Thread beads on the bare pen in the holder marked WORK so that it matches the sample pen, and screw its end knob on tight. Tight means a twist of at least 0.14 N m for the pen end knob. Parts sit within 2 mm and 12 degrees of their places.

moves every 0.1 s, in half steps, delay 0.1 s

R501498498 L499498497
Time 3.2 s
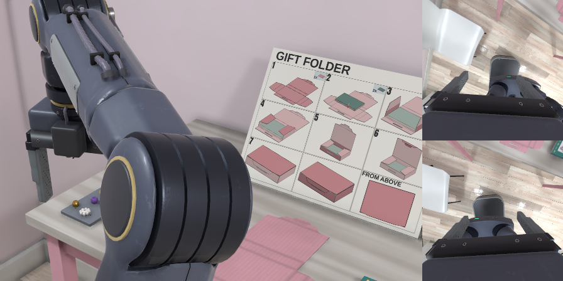C527 R461609418500600500597500475110e492564347 L386593441500600500597500475110e351565379

B504499499
B513498496
B526496493
B539495489
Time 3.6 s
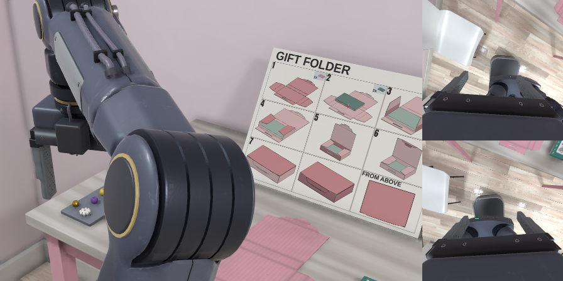C527 R463609420500600500597500474110e493564349 L388593444500600500597500475110e352565381

R501502503 B550493486
B558491483
B565489482
B566489482
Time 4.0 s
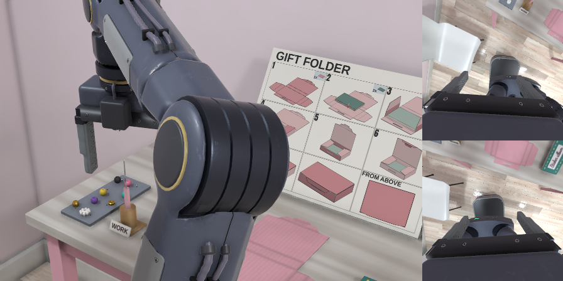C527 R474609438500600500595500470110e501564364 L401593465500600500596500470110e361565401

B565490482
B562491482
B554492484
B546493487
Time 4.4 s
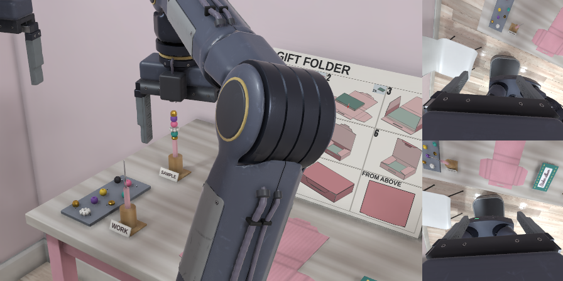C527 R490609459500600500594500465110e513564384 L418593490500600500594500466110e375565428

B534495491
L498498495 B521497494
hold
hold
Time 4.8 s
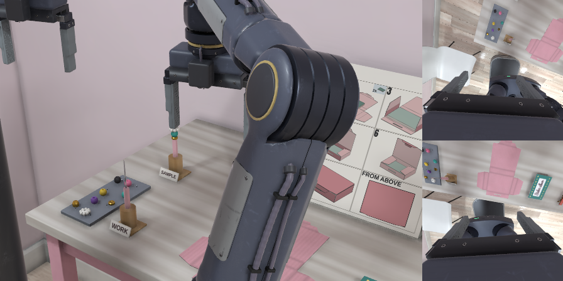C527 R499609469500600500593500463110e521564395 L427593502500600500593500463110e384565443

hold
R502500501
hold
hold
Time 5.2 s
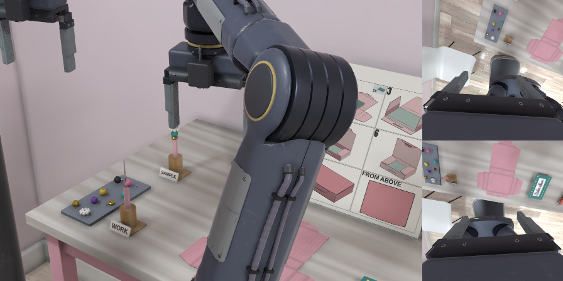C527 R498609469500600500593500463110e521564395 L427593501500600500593500463110e384565443

hold
L510528516500508500460
L522560536500516500460
L531584549500522500460
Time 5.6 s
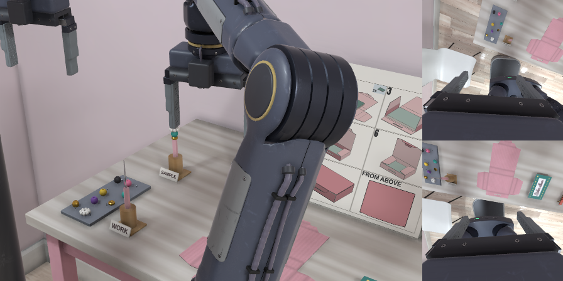C527 R498609469500600500593500463110e521564395 L428597503500600500592500460110e385565444

L534592553500526500500
L532596552503526499460
L531596551503526499460
L530598548501526498460
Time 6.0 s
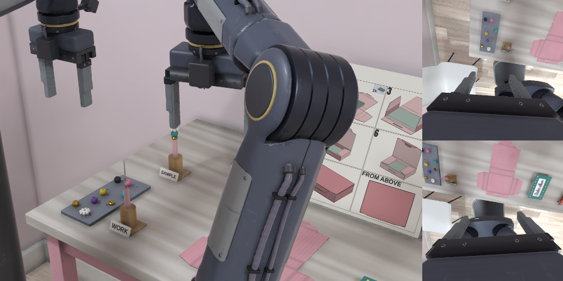C527 R498609469500600500593500463110e521564395 L435616515500600500583500444068e389566451

L529600546500526500466
L528602543503526499500
L526604542503526499500
L523604538501526498500
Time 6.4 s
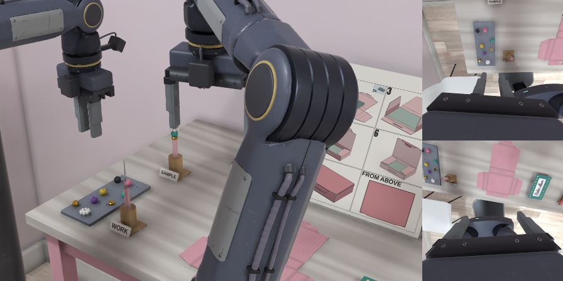C527 R498609469500600500593500463110e521564395 L441637524500600500571500430027e394570461

L522606533500526500500
L516604526502524501500
L513598518503522499500
L506576510501518498500
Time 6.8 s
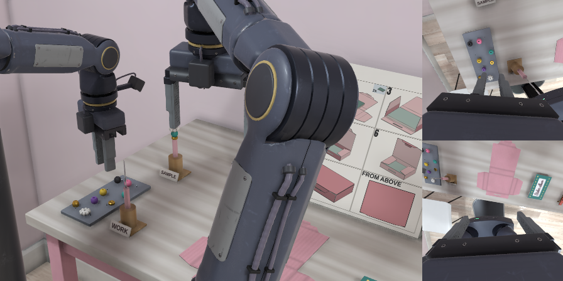C527 R498609469500600500593500463110e521564395 L445659531499600500558500418027e400575471

L503554504501514498500
L502528501
L501508498
hold
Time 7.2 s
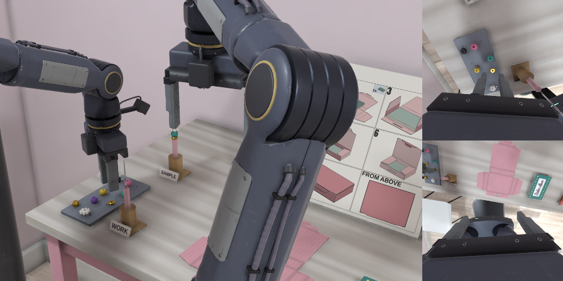C527 R498609469500600500593500463110e521564395 L446669532500600500551500414027e401579476

hold
hold
hold
L501496498
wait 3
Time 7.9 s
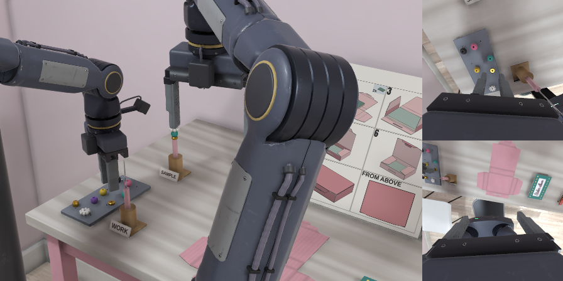C527 R498609469500600500593500463110e521564395 L446669532500600500551500414027e401579476

L499520497
L499542497
L498550499
L498540499
L499524497
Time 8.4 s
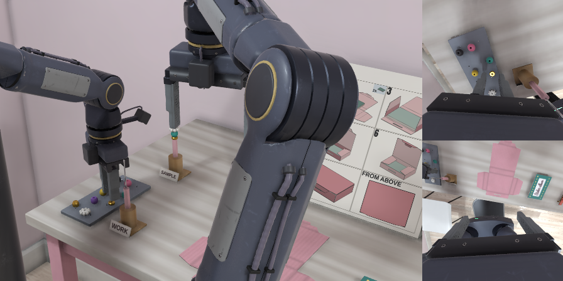C527 R498609469500600500593500463110e521564395 L446676532500600500551500414027e402581478

L499514497
hold
hold
hold
